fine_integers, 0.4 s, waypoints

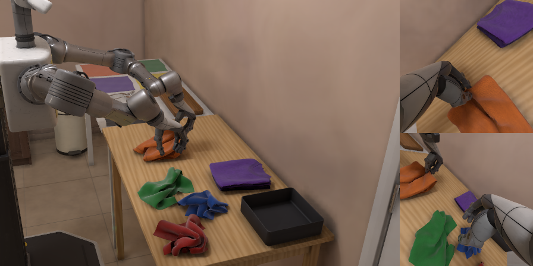R 472 -360 973, 0 0 -100, 98 22 0, 39, tips 14 23 134, 25 78 135, 7 78 135, -12 79 131. L 625 -51 871, -30 4 -95, -94 13 31, 0, tips 18 -45 133, 26 -61 136, 6 -60 134, -11 -55 131. Base. Camera 19 -1720 1747, 35 83 -44, 93 -37 4
47227,-35996,97266,-19642,-24497,-57,3935,1401,2280,13410,2466,7845,13546,651,7825,13549,-1182,7942,13092,62541,-5111,87125,19146,-22034,-3475,0,1768,-4467,13291,2559,-6128,13552,601,-5965,13426,-1115,-5516,13124,0,0,0

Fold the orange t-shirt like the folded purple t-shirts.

47227,-35996,97261,-19638,-24495,-59,3901,1414,2261,13412,2461,7759,13542,646,7739,13543,-1178,7902,13089,65311,-5458,85016,19005,-21900,-3751,0,1871,-5977,12682,2303,-4960,13112,623,-5601,13240,-1117,-5556,13125,1,-4,3
